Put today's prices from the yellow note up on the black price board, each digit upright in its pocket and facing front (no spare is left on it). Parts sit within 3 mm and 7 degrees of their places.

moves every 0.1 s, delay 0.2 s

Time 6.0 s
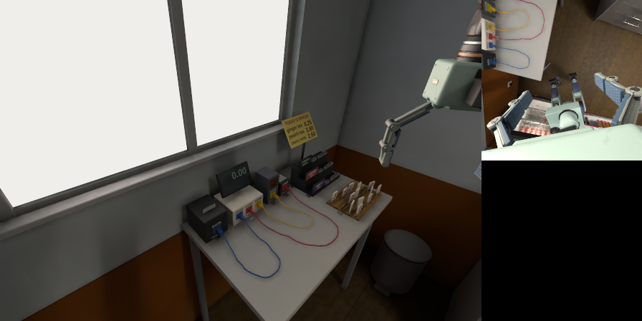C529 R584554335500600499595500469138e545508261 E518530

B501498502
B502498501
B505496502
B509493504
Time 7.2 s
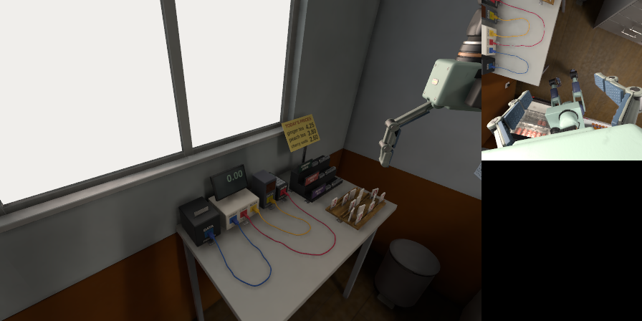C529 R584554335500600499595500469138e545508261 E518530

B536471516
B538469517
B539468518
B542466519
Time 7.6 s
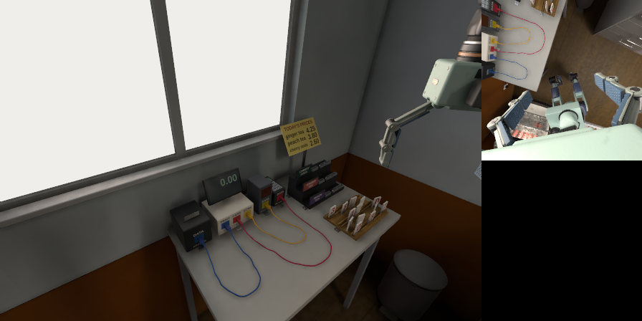C529 R584554335500600499595500469138e545508261 E518530

B544465520
B545464520
B545463520
B546462521
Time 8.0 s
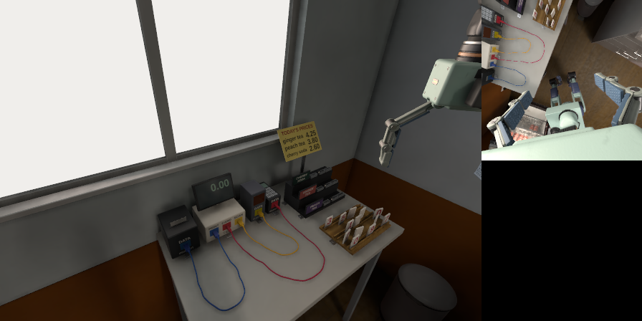C529 R584554335500600499595500469138e545508261 E518530

B546463521
B546462522
B547462522
B546462521
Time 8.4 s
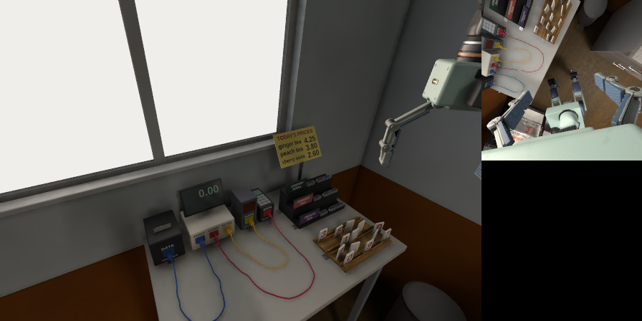C529 R584554335500600499595500469138e542508259 E518530

B547462521
B546462521
B544464520
B544464520
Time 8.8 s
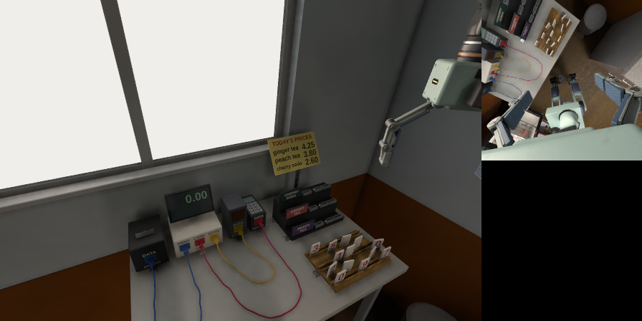C529 R584554335500600499595500469138e544508261 E518530

B543465520
B541467519
B537470517
B536471516
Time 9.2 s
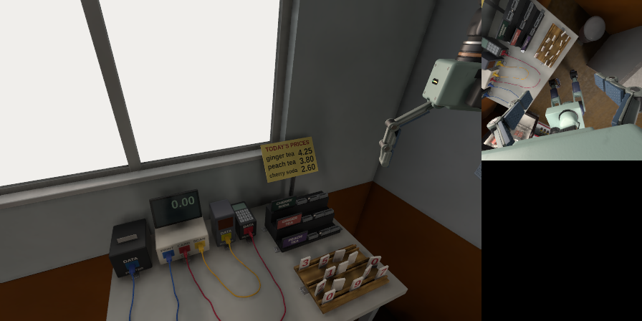C529 R584554335500600499595500469138e544508261 E518530

B533472515
B531474514
B529476513
B526479512
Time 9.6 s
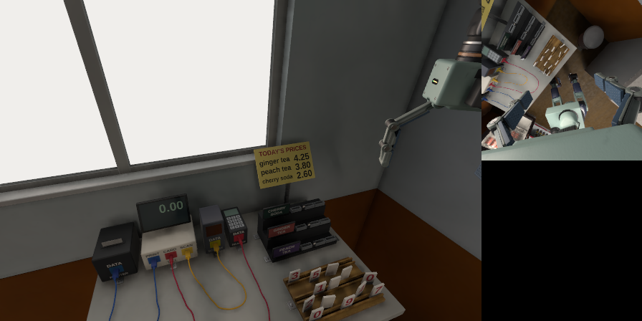C529 R584554335500600499595500469138e545508261 E518530

B522482511
B519484509
B516486507
B513489506
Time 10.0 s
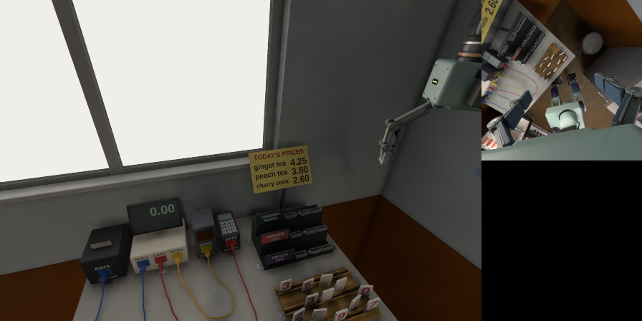C529 R584554335500600499595500469138e545508261 E518530

B510492505
B506495503
hold
hold
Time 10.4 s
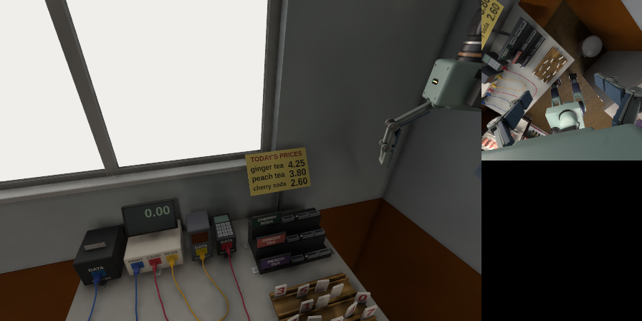C529 R584554335500600499595500469138e545508261 E518530

hold
hold
hold
hold
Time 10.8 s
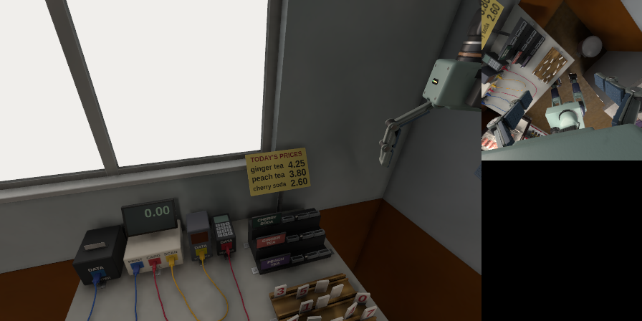C529 R584554335500600499595500469138e545508261 E518530

R500502501500498500500
R499507502500494500500
R498512504500489500500
R497516505500483500500
R496521506500479500500
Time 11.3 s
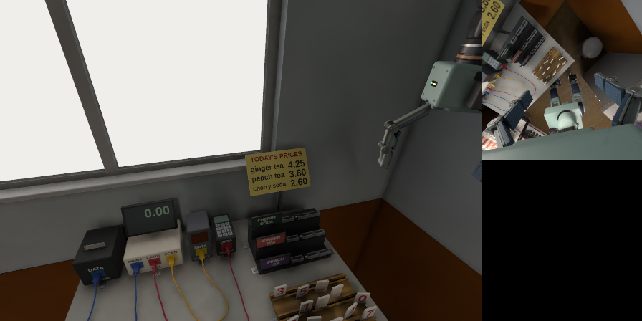C529 R584556336500600499597500475138e545508261 E518530

R495526507500475500500
R494530507500471501500e503500498
R492533507500467501500e504500497
R490535506501465500500e502499496
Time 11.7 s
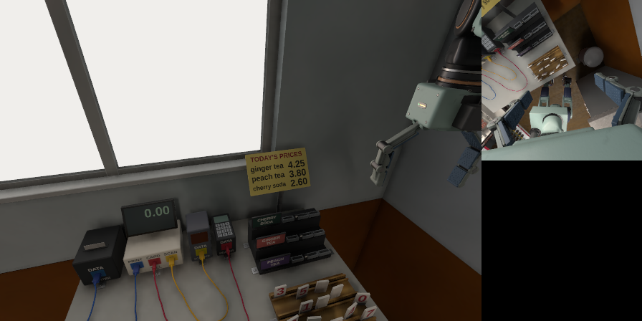C529 R583564338500600499600500504138e545508261 E518530

R487538505501462500500e501499496
R486537502501462500500e500500497
R485538500500461500500e500500497
R484536499501462500500e500499497
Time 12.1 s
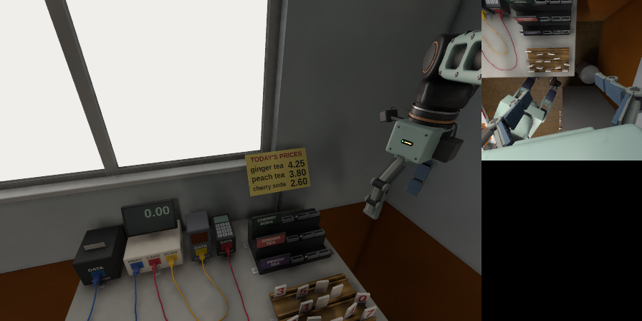C529 R577582341499600499579501561138e546508259 E518530

R484535498501462500500e500499496
R484532496501464500500e500500497
R485530494500467499500e500500497
R486525494501471499500
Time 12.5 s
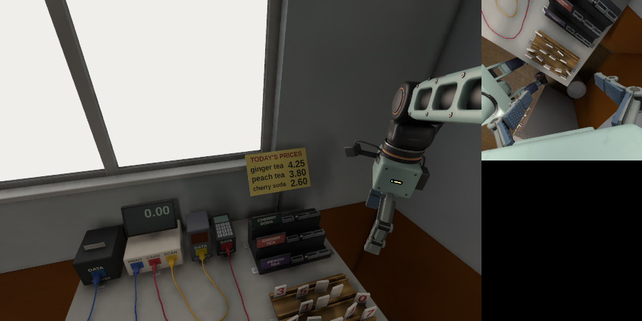C529 R570598340499600499532501595138e546508258 E518530

R488522495501475500500
R490517495500479500500
R492514496500484500500
R495509497500490500500
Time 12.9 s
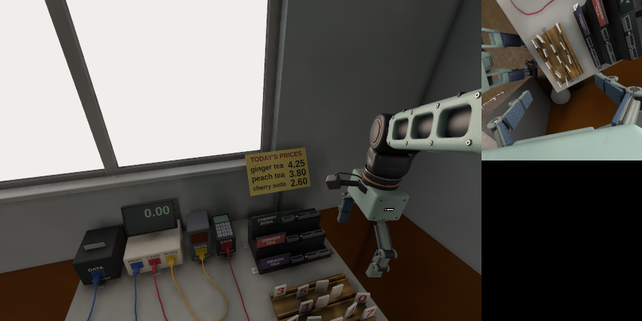C529 R565609338500600500490500600138e546508258 E518530

R497504498500495500500
hold
R500500500
hold
